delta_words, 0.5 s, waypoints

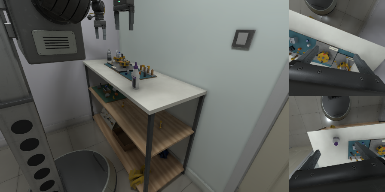R -105 -14 775, 0 100 0, -67 0 74, 110. L -342 58 1168, 0 100 0, -68 0 74, 110. Camera 1146, 2 43 90, 100 -4 0

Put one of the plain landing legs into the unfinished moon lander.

R right 17 near 10 cw 3 L right 37 away 1 cw 3
